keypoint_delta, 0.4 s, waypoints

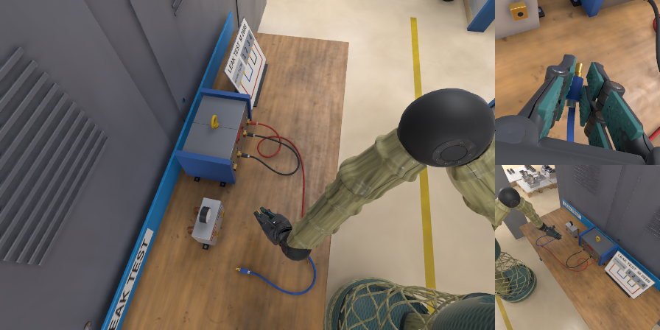R 1 946 262, -41 72 57, 81 -1 59, 17. Base. Camera 1066, -5 89 45, 100 6 0

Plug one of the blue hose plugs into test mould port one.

R531508667467499440425499433 B500500500
